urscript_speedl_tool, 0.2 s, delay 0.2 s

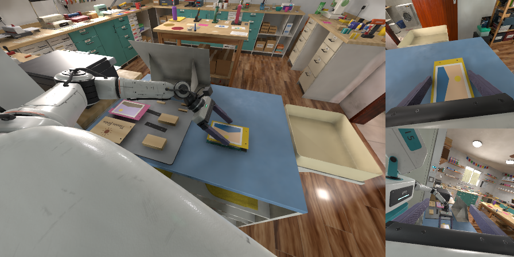R 386 22 92, -82 7 57, 55 -16 82, 128. L 151 431 352, 75 62 -24, -29 -1 -96, 115. Base. Head 34 50. Camera 472, 0 76 65, 100 0 0

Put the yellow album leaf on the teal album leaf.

speedl(in_tool([0.000, 0.000, 0.000, 0.00, 0.00, 0.00]), a=5) # right
rq_move(0) # right
speedl(in_tool([0.003, 0.000, 0.010, 0.00, 0.00, 0.00]), a=5) # left
rq_move(42) # left
set_base([0.000, 0.000, 0.00])
set_head([0.00, 0.00])
